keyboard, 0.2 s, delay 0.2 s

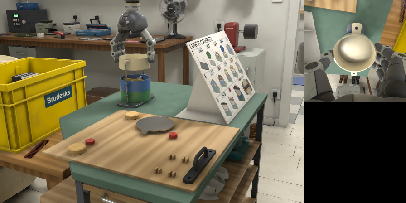R -77 229 1334, -1 100 1, -91 -1 41, 118, tips 0 -73 176, 30 62 178, 0 69 178, -30 61 178. Base. Camera 415, -1 30 95, 100 2 0

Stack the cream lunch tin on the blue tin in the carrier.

> f4 x15
